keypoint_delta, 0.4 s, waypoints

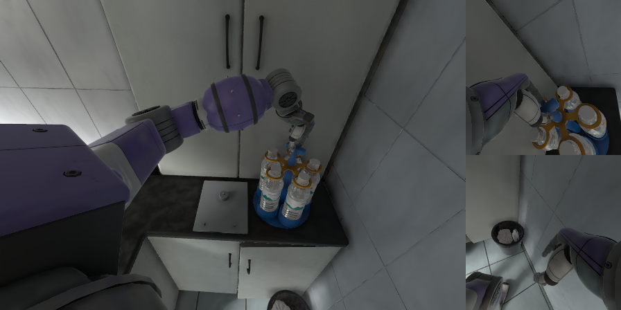R 248 840 -143, -28 96 5, 80 20 57, 25, tips 15 19 125, 15 75 126, 7 44 74, -10 40 66. L 196 356 463, -3 100 -1, -80 -3 -60, 9, tips 17 -28 124, 15 -60 126, 7 -45 63, -10 -44 56. Base. Head 40 40. Camera 1445, 0 64 76, 100 0 0

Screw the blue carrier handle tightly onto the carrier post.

R500499500503501503496500498t500500500i500500500m500500500r500500499 L500500500490500492510500508t499510500i500487499m500501503r500502503 B501500500
